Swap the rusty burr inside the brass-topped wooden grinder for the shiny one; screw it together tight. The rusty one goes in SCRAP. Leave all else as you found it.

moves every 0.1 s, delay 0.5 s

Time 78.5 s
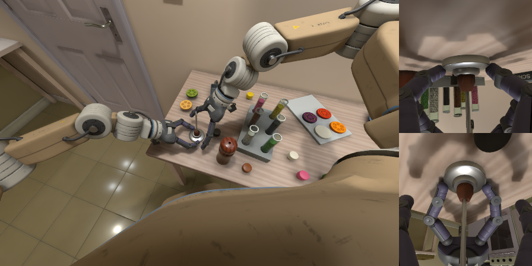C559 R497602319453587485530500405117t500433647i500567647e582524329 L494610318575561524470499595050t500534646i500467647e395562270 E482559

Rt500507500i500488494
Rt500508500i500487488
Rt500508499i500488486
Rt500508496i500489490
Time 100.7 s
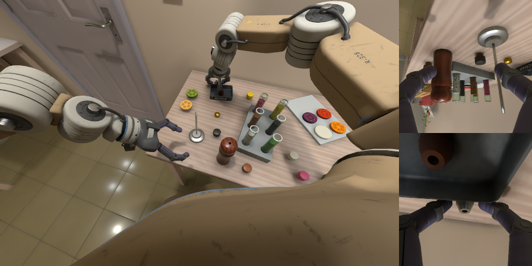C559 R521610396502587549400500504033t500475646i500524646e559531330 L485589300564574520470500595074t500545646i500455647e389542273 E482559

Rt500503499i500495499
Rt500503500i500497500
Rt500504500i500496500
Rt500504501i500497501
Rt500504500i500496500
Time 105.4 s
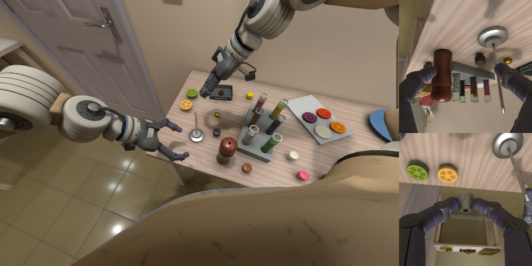C559 R503572338452587510480500402015t500484646i500516646e589509323 L485589300564574520470500595074t500545646i500455647e389542273 E482559

R495504483
R497503490
hold
hold
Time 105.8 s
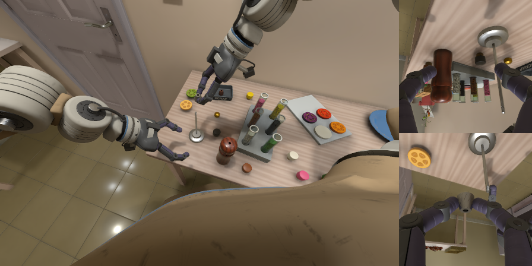C559 R499568325452587496509500400015t500484646i500516646e586505323 L485589300564574520470500595074t500545646i500455647e389542273 E482559

hold
hold
hold
R502501500
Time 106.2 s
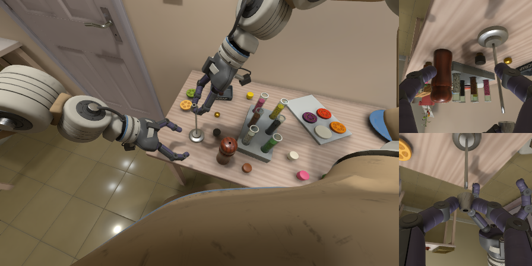C559 R496570319452587493513500401015t500484646i500516646e585506323 L485589300564574520470500595074t500545646i500455647e389542273 E482559

R503504500
R503506499
R502505499
R501505499
R500505499
hold
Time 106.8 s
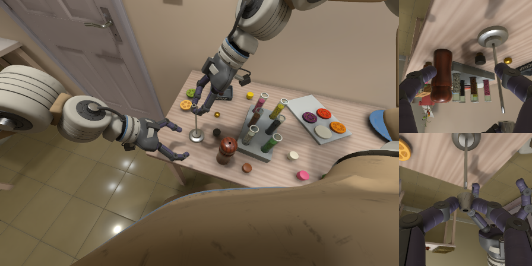C559 R497570319452587493513499401015t500484646i500516646e585506323 L485589300564574520470500595074t500545646i500455647e389542273 E482559

hold
hold
hold
hold
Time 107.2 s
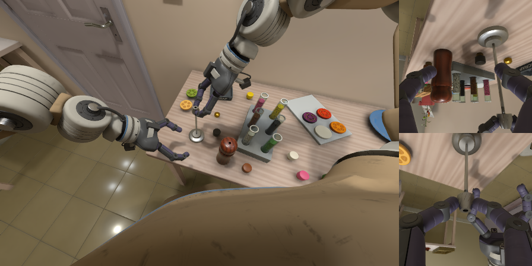C559 R498573319452587493513499401015t500484646i500516646e586508324 L485589300564574520470500595074t500545646i500455647e389542273 E482559

R500501498
R500502498
R500503498
R500503498
R500503498
R500503499
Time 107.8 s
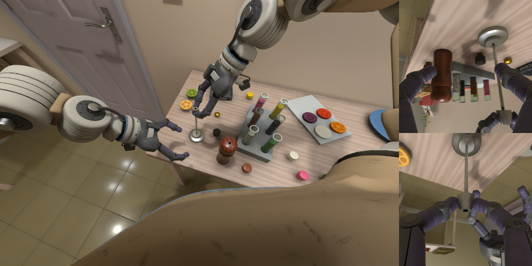C559 R498574319452587493513499401015t500484646i500516646e586508324 L485589300564574520470500595074t500545646i500455647e389542273 E482559

R500505499
R500509499
R500517499
R500525499
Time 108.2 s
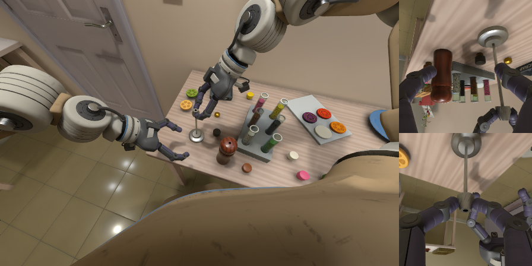C559 R498576319452587493513499401015t500484646i500516646e586509325 L485589300564574520470500595074t500545646i500455647e389542273 E482559

R500530499
R500531499
R500532498e498519505
R500531498e498518504
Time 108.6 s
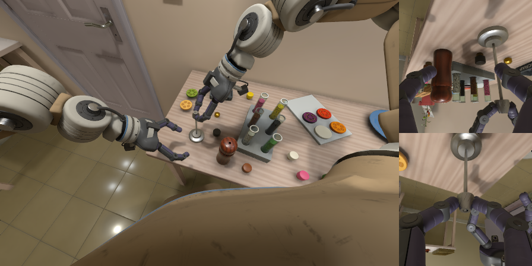C559 R498579319452587493513499401015t500484646i500516646e585513326 L485589300564574520470500595074t500545646i500455647e389542273 E482559

R500525498
R500519499
R500513499
R500509499
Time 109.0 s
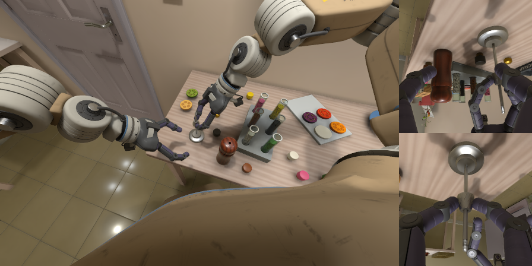C559 R498593319452587493513499401015t500484646i500516646e584521328 L485589300564574520470500595074t500545646i500455647e389542273 E482559

R500504499
hold
hold
hold
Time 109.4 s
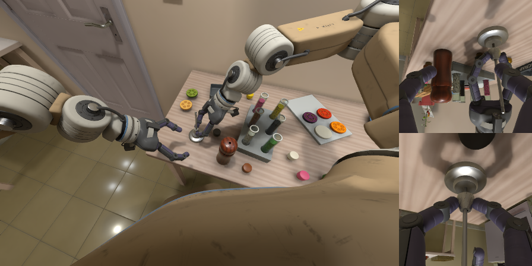C559 R498603319452587493513499401015t500484646i500516646e583527329 L485589300564574520470500595074t500545646i500455647e389542273 E482559

hold
hold
hold
hold
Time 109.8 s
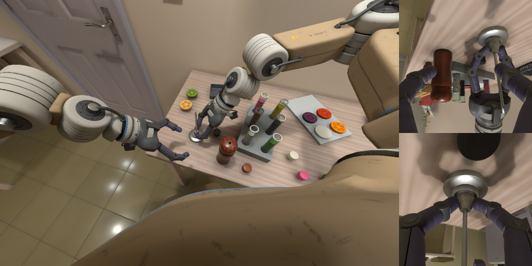C559 R498605319452587493513499401015t500484646i500516646e583528329 L485589300564574520470500595074t500545646i500455647e389542273 E482559

hold
Rt500506498i500490496 L506499496t500497500i500504500
Rt500499500i500499500 L514499492t500493500i500509500
R500499499t500498500i500502500 L525499488t500497500i500504500
R501498499t500496500i500504500 L533498485t500501500i500498500
R508495500t500491500i500510500 L537498483i500496500
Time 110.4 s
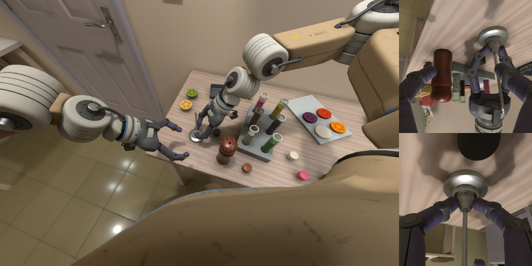C559 R498605319452587493513499401015t500484646i500516646e583528329 L485589300564574520470500595074t500545646i500455647e389542273 E482559

R516492501 L535499483
R523489503502498500500t500495500i500506500 L527499486t500501500
R526487505503495499500 L516498490
R520490508505491496500 L507498494
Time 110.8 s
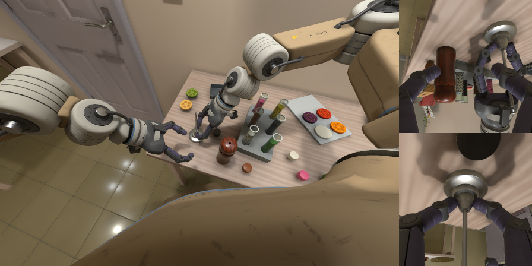C559 R498605319452587493513499401020t500481646i500517647e583528329 L493589297564574520470500595064t500541646i500461647e397542278 E482559

R512494510508486494500
R505497511509484493500
R503498511508484494500
R504498511508483494500e487489503 L500499499
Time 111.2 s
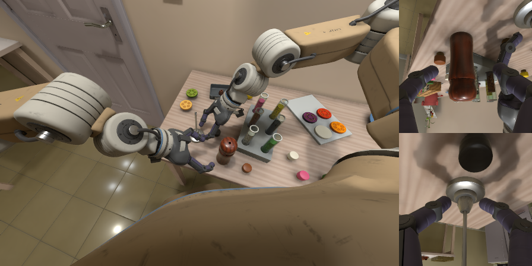C559 R504603320452587494514501401036t500473646i500526647e589526327 L505589291564575520470500595069t500543646i500457647e408541283 E482559

R504498511508483493500e484486503
R504498510507483493500
R503498510507483493500
R504498511507483493500
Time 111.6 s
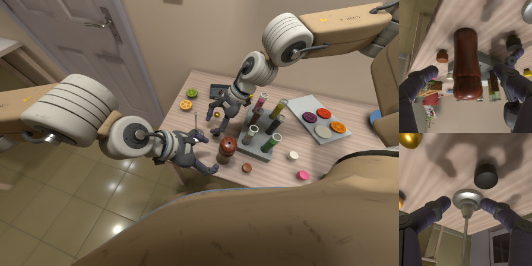C559 R510600326460592495535510407036t500473646i500526647e590521326 L507589290564574520470500595070t500543646i500457647e410541284 E482559

R504499511506482493500
R503498510505482494500
R503498511505482494500
R504499511505482493500
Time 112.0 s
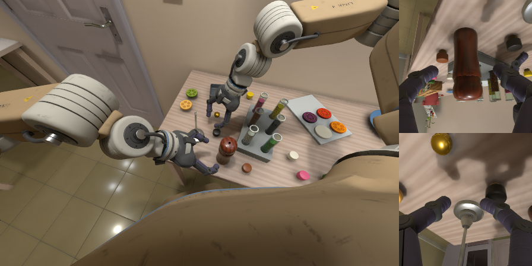C559 R513600331470595495558514420036t500473646i500526647e584516327 L507589290564574520470500595070t500543646i500457647e410541284 E482559

R504498510504483493500
R504498510504482493500
R503498510503482493500
R503498509503484493500
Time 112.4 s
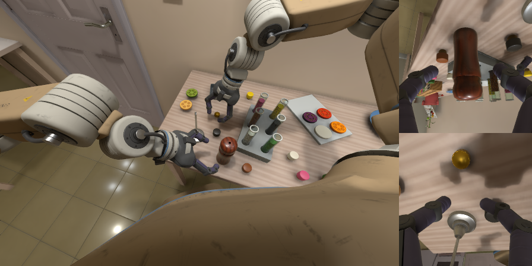C559 R514600335479598497576514437036t500473646i500526647e579514327 L507589290564574520470500595070t500543646i500457647e410541284 E482559

R503498509502485494500
R503499507502488495500
R502499504501492497500
hold
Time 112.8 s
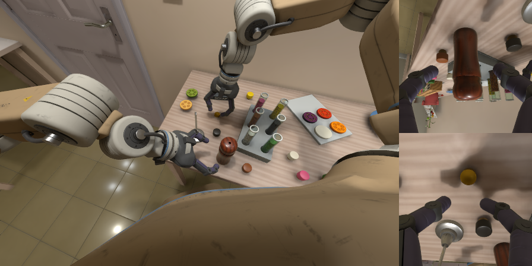C559 R517600341490600498593508463036t500473646i500526647e571510327 L507589290564574520470500595070t500543646i500457647e410541284 E482559

hold
hold
hold
hold
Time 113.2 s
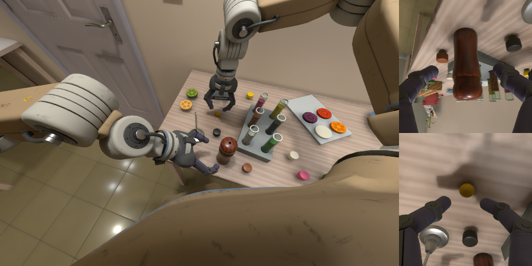C559 R518600345499600500599501483036t500473646i500526647e566509327 L507589290564574520470500595070t500543646i500457647e410541284 E482559

L505501500t500496500i500505500
L512503502t500485498i500521497
L517504503t500494500i500508500e517500503
L520504504t500484497i500523495
L519504504t500506501i500492501
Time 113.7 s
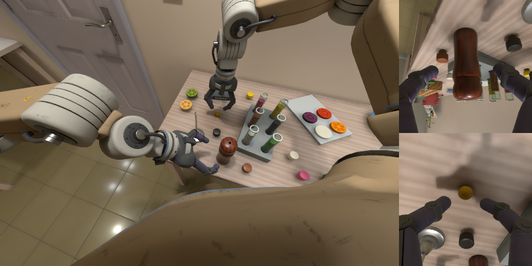C559 R518600345499600500599501485036t500473646i500526647e565509327 L507589290564574520470500595070t500543646i500457647e410541284 E482559

L516504504t500507501i500490501
L512502503
L508501501
L504500500
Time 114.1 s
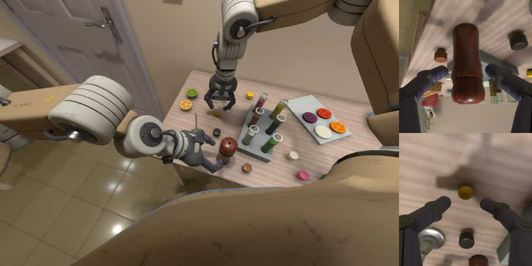C559 R518600345499600500599501484036t500473646i500526647e565509327 L513591292564575520470500595047t500534645i500470646e414542285 E482559

L501499499
hold
hold
hold
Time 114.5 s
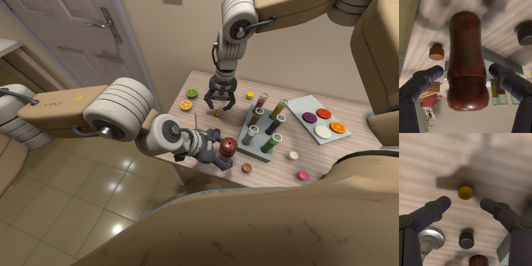C559 R518600345499600500599501484036t500473646i500526647e565509327 L519593294564574520470500595059t500539646i500463646e422543286 E482559

Lt500489500i500510500
Lt500494499i500508499
Lt500497500i500504500
hold
Lt500491499i500512498
Lt500482495i500524493
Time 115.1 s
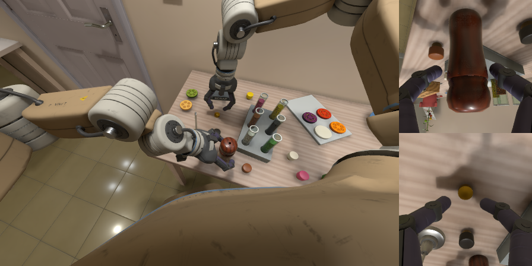C559 R518600345499600500599501484036t500473646i500526647e565509327 L520593294564574520470500595056t500537646i500464646e422543286 E482559

Lt500477493i500532489
hold
Lt500478493i500532488
hold
L499495499
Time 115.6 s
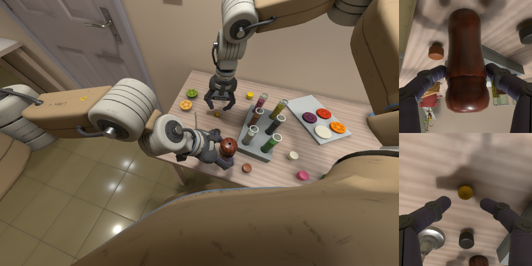C559 R518600345499600500599501484036t500473646i500526647e565509327 L520593294564574520470500595043t500530645i500471646e422543286 E482559

L499489499
L499482499
L498475501
L495471503
L493470505
L492470506
L491470507
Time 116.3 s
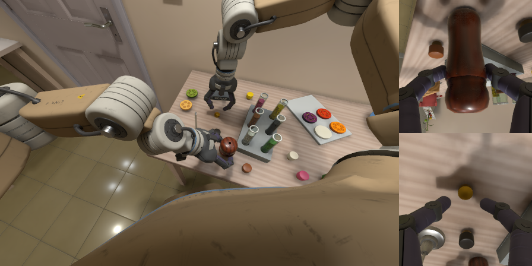C559 R518600345499600500599501484036t500473646i500526647e565509327 L520592294564574520470500595042t500530645i500471646e422542286 E482559

L490471508
L490469509
L487469511
L485470513
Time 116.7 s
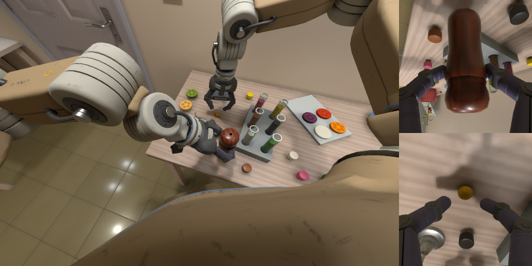C559 R518600345499600500599501484036t500473646i500526647e565509327 L518579296564574520470500595042t500530645i500471646e420531287 E482559

L481471518
L477475521
L474477524
L472479525e482483490
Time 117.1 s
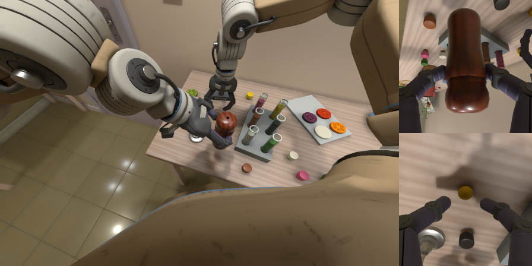C559 R518600345499600500599501484036t500473646i500526647e565509327 L514568300564574520470500595042t500530645i500471646e418525286 E482559

L475487522e483484490
L482503516501499500500
L489516510
L495525504
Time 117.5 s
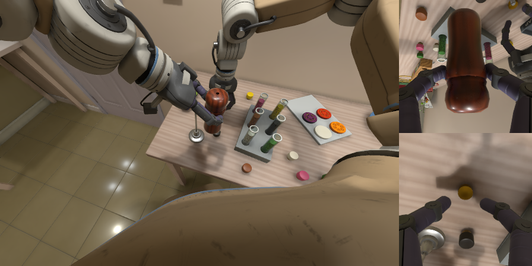C559 R518600345499600500599501484036t500473646i500526647e565509327 L505556309564574520470500595042t500530645i500471646e410517283 E482559

L498529500
L499530498
L500528498
L500528498
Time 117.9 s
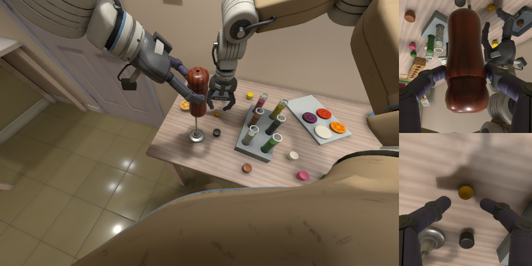C559 R518600345499600500599501484036t500473646i500526647e566509327 L496553317564574520470500595042t500530645i500471646e405514280 E482559

L500524498
L499517498
L499509499
L500503499
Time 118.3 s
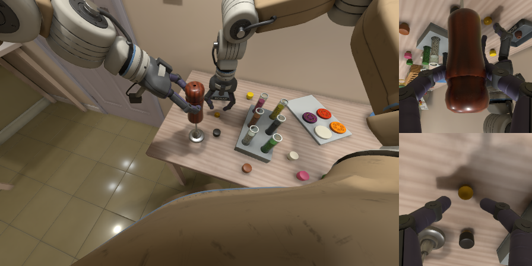C559 R518600345499600500599501484036t500473646i500526647e566509327 L495566319564574521469500595042t500530645i500471646e403524281 E482559

hold
hold
hold
hold
